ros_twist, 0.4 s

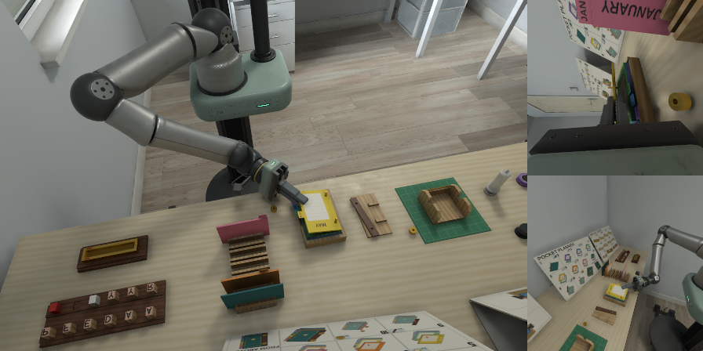R 491 158 59, 75 65 -13, 1 -21 -98, 3. Base. Camera 911 45 717, -62 4 -78, 15 99 -8

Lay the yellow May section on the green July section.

twist: {linear: {x: -0.001, y: 0.002, z: -0.002}, angular: {x: 0.00, y: 0.00, z: 0.00}}
gripper: {position: 0.013}
cmd_vel: {linear: {x: 0.000, y: 0.000}, angular: {z: 0.000}}
